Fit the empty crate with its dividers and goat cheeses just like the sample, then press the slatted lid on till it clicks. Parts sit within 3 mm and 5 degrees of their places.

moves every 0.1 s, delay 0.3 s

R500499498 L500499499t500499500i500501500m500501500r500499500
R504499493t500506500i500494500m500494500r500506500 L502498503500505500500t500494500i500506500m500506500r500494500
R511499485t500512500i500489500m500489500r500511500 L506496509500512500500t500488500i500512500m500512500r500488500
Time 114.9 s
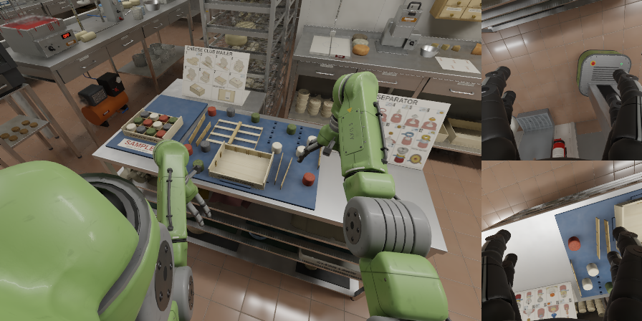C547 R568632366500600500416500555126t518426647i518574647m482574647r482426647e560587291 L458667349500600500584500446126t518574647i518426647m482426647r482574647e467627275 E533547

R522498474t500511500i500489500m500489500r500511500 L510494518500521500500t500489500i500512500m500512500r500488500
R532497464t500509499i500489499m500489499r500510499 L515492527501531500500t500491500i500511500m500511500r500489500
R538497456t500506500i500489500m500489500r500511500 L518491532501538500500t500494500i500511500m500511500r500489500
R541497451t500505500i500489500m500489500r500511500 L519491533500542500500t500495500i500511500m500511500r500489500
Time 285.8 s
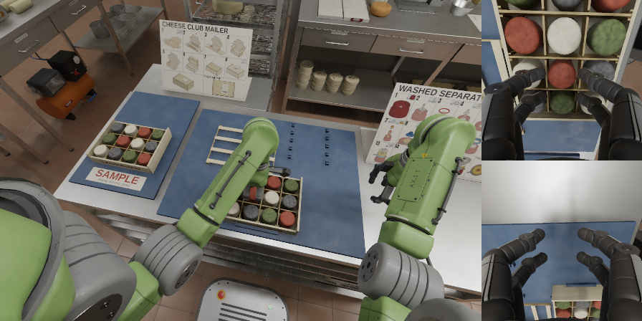C556 R607654325500600500479500402041t519471646i518529647m482529647r482471647e569611260 L514663330501600500479500402041t519528647i518471647m482472647r482528647e468617270 E512556

hold
R499499499 L499504499
L499509499
L500512499
L500513499500500500500
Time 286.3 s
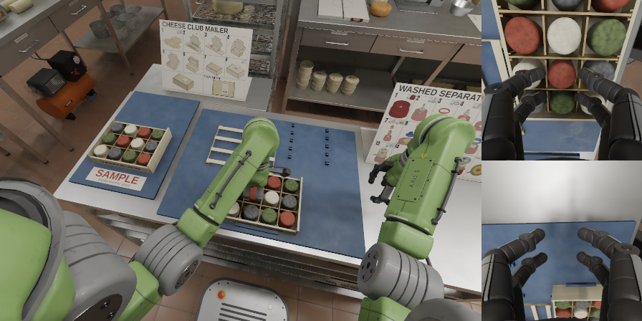C556 R607654324500600500479500402041t519471646i518529647m482529647r482471647e569611260 L514663330501600500479500402041t519528647i518471647m482472647r482528647e468618270 E512556

L499512499
L499509499t500497500i500503500m500503500r500497500
Lt500495500i500505500m500506500r500495500
Lt500495500i500505500r500495500
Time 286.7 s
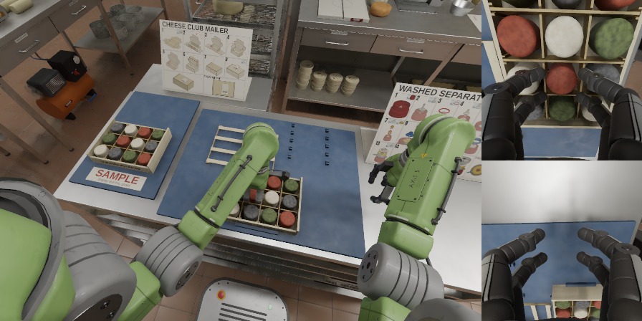C556 R607654324500600500479500402041t519471646i518529647m482529647r482471647e569611260 L514668330500600500479500402041t519528647i518471647m482472647r482528647e468620269 E512556

Lt500495500i500505500m500506500r500495500
Lt500495500i500505500m500501500r500499500
Lt500498499i500503499m500504499r500497499
Lm500505498r500496499
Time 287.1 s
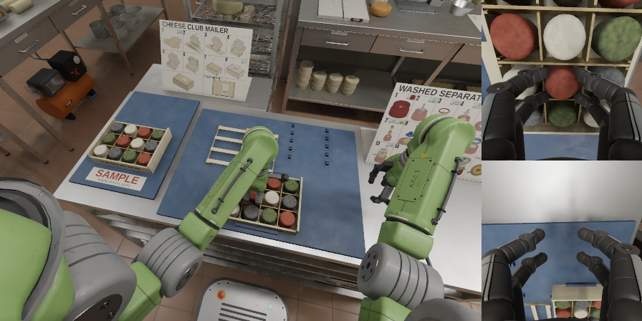C556 R607654324500600500479500402041t519471646i518529647m482529647r482471647e569611260 L514670330500600500479500402031t519523647i518476647m482476647r482525647e468621269 E512556

L499500499
L498500498r500497499
L498500497m500503499
hold
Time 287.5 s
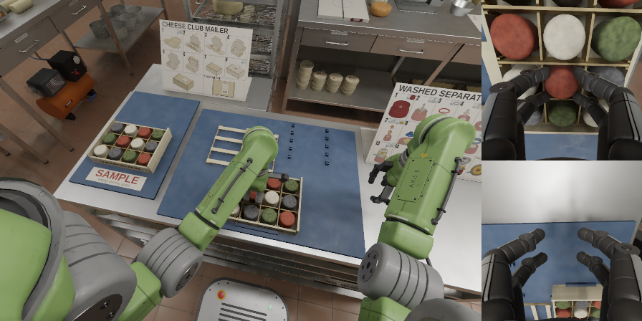C556 R607654324500600500479500402041t519471646i518529647m482529647r482471647e569611260 L514670330500600500479500402028t519522647i518478646m482477647r482524647e468621269 E512556

L498500498
Lr500498500
Li500501500m500501500r500499500
Lt500501500i500499500m500499500r500501500
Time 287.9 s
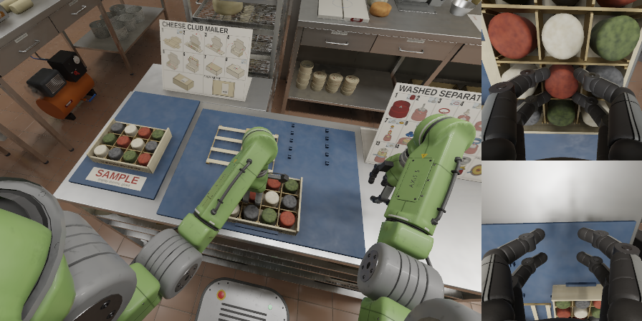C556 R607654324500600500479500402041t519471646i518529647m482529647r482471647e569611260 L513670330500600500479500402028t519522646i518478646m482477646r482523646e468621269 E512556

Lt500502500i500498500m500498500r500501500
Lt500503500i500498500m500498500r500502500
Lt500503500i500497500m500497500r500503500
Lt500503500i500496500m500497500r500504500
Li500497500r500502500
L500497499t500502500i500498500m500498500r500502500
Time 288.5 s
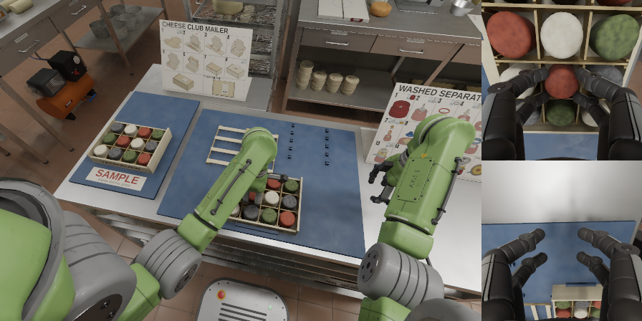C556 R607654324500600500479500402041t519471646i518529647m482529647r482471647e569611260 L513670329500600500479500402034t519525646i518475646m482475647r482525646e468621268 E512556

L499488499
L499479495i500499500
L497479479
L494484464
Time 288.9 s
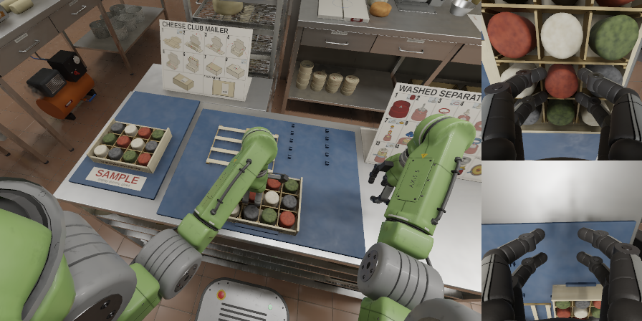C556 R607654324500600500479500402041t519471646i518529647m482529647r482471647e569611260 L513668329500600500479500402039t519528646i518473646m482472647r482528646e468620268 E512556

L494493463
L495501472
L497503486
L499502496
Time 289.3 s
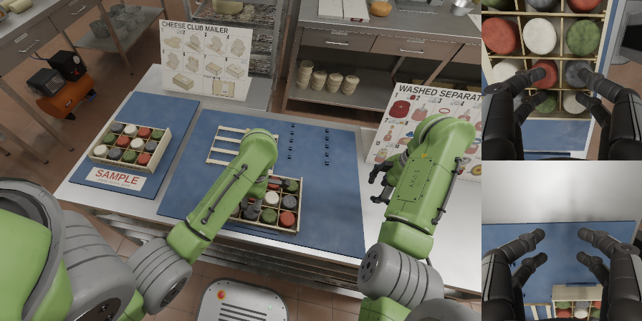C556 R607654324500600500479500402041t519471646i518529647m482529647r482471647e569611260 L512662318500600501479501402040t519528646i518472646m482472647r482528646e462616260 E512556

hold
hold
L499504498
L499509498
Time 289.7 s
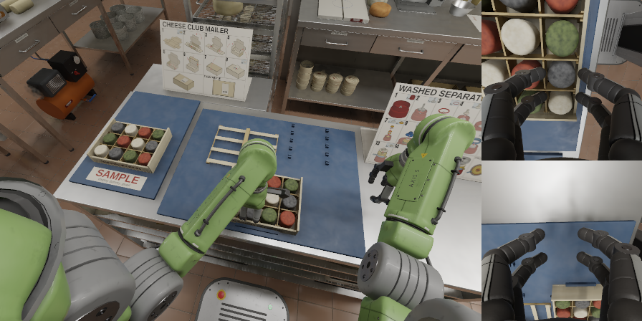C556 R607654325500600500479500402041t519471646i518529647m482529647r482471647e569611260 L511663315500600500479500402040t519528646i518472646m482472647r482528646e461616258 E512556

L499513498
L500514499
L500512500
L499508500t500498500i500502500m500503500r500498500
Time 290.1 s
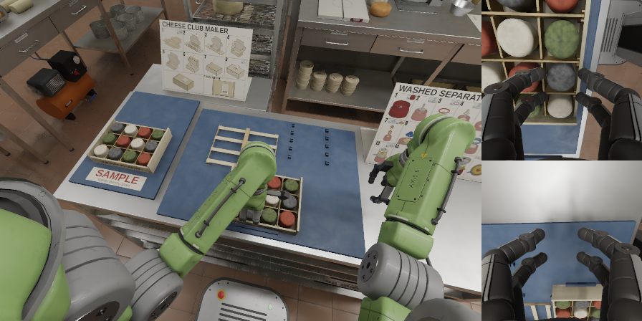C556 R607654325500600500479500402041t519471646i518529647m482529647r482471647e569611260 L511666314500600500479500402040t519528646i518472646m482472647r482528646e460618258 E512556

L499504499t500496500i500504500m500505500r500495500
Lt500496500i500504500m500505500
Lt500496500i500504500m500505500r500495500
Lt500496500i500504500m500500499r500501500
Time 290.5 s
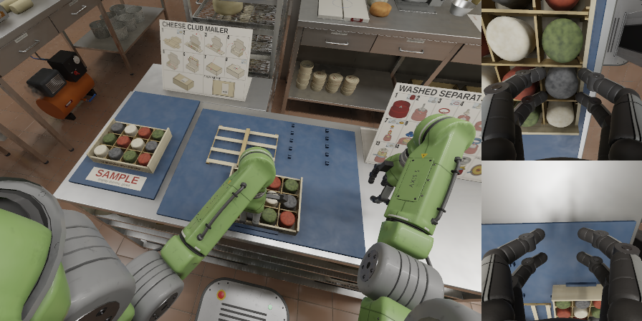C556 R607654324500600500479500402041t519471646i518529647m482529647r482471647e569611260 L511670314500600500479500402037t519526646i518473646m482474647r482526646e460620258 E512556

Lt500496500i500504500r500501500
Lt499500500i500501500m500503499r500498499
Lt499499499i500503499m500506499r500495499
hold
L498499500i500502499
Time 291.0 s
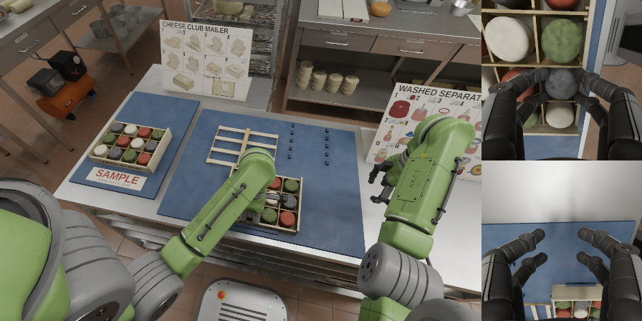C556 R607654325500600500479500402041t519471646i518529647m482529647r482471647e569611260 L511670314500600500479500402029t519522647i518477647m482475646r482525646e460620258 E512556

L497499500m500504500
L497500500
L497500501
hold
Lt500499500m500502499r500497499
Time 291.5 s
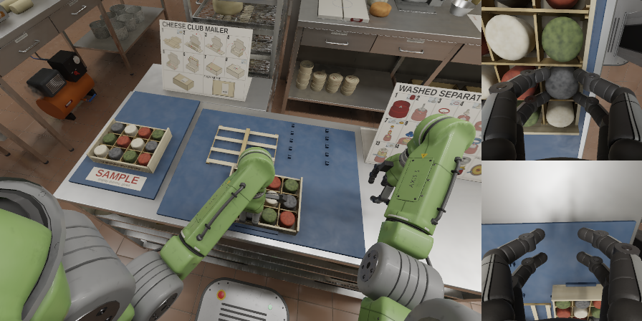C556 R607654325500600500479500402041t519471646i518529647m482529647r482471647e569611260 L511670315500600500479500402028t518522646i518478646m482476647r482524646e460620258 E512556

Li500501500m500501500r500499500
Lt500501500i500499500m500499500r500501500
L499500499t500502500i500498500m500499500r500502500
Lt500503500i500497500m500498500r500502500
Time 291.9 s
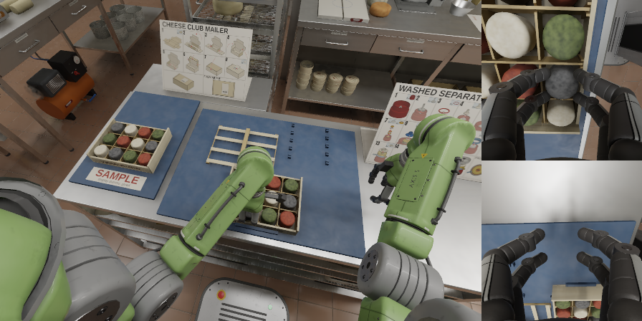C556 R607654325500600500479500402041t519471646i518529647m482529647r482471647e569611260 L510670315500600500479500402028t518522646i518478646m482476647r482524646e460620258 E512556

Lt500503500i500497500m500497500r500503500
R499499499 Lm500497500r500502500
Li500498500
L499498499t500502500i500497500m500498500r500501500
L499488499m500499500
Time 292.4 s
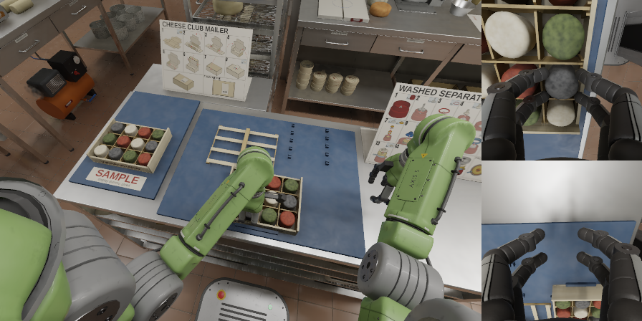C556 R607654325500600500479500402041t519471646i518529647m482529647r482471647e569611260 L510670315500600500479500402034t518526646i518475646m482473647r482528647e460620258 E512556

L504478498i500498501
L522475495t500501501
L542479491
L553489489
